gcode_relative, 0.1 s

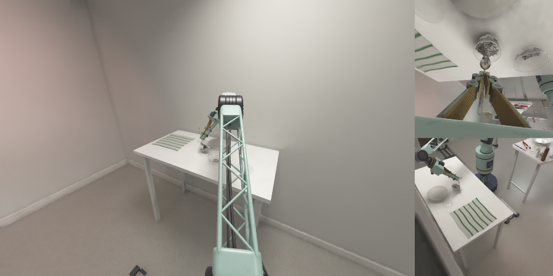R 551 -741 1050, 28 63 -73, -91 41 0, 6. Base. Camera 25 129 1474, 45 -80 -39, -87 -49 0

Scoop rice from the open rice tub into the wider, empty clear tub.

G91 G1 X1.4 Y2.3 Z-4.8 A0.4 B0.0 C0.0 S0.0
